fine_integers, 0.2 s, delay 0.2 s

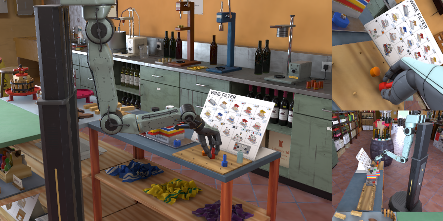R 575 94 29, 27 -16 -95, 62 79 4, 18, tips 20 37 148, 31 76 150, 8 73 149, -13 49 76. Base. Camera 353 -1784 763, 0 96 -27, 100 0 -1
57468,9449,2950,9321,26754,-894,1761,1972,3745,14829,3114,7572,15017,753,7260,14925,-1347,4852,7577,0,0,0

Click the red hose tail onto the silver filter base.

54383,10752,7480,9082,26825,-854,261,2141,5244,14406,2961,6713,14713,735,6653,14694,-1346,4957,7075,-3,0,2
